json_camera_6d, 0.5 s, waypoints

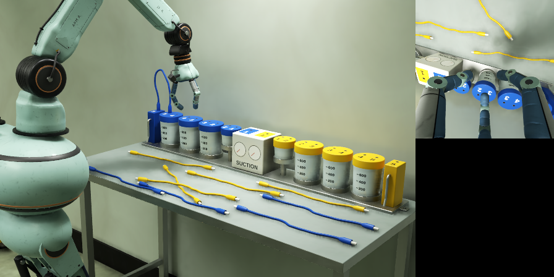R -62 -121 2074, 16 96 25, -53 -13 84, 51, tips 0 -33 146, 29 17 147, -29 17 146. Base. Camera 676, 0 -96 -27
{"arm": {"position": [-0.062, -0.121, 2.074], "rotation": [-0.833, 0.265, -0.486, -0.530, -0.128, 0.838], "gripper": 0.051, "thumb": [0.000, -0.033, 0.146], "index": [0.029, 0.017, 0.147], "middle": [-0.029, 0.017, 0.146]}, "base": [0.000, 0.000, 0.000]}

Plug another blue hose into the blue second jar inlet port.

{"arm": {"position": [0.052, -0.020, 1.957], "rotation": [-0.766, 0.234, -0.599, -0.635, -0.123, 0.763], "gripper": 0.051, "thumb": [0.000, -0.034, 0.146], "index": [0.029, 0.017, 0.147], "middle": [-0.030, 0.017, 0.146]}, "base": [0.000, 0.000, 0.000]}
